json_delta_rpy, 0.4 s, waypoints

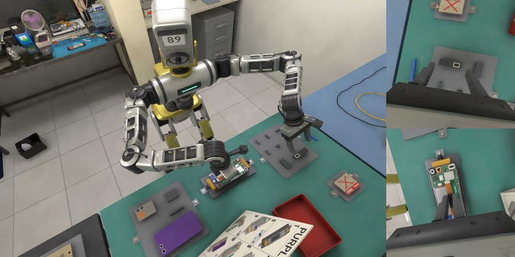R 485 -37 59, -2 32 -95, 100 5 0, 12. L 531 280 69, 39 20 -90, 5 -98 -20, 74. Base. Camera 766 -285 763, -59 25 -76, 47 88 -7

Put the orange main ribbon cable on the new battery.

{"right": {"position": {"x": 0.3, "y": -1.5, "z": -2.4}, "rotation": {"roll": 0.1, "pitch": -0.1, "yaw": -0.2}, "grip": 0.08}, "left": {"position": {"x": -0.1, "y": -0.4, "z": 0.2}, "rotation": {"roll": -0.2, "pitch": 0.0, "yaw": -0.6}}, "base": {"forward": -0.7, "left": 0.0, "turn_left": 0.0}}
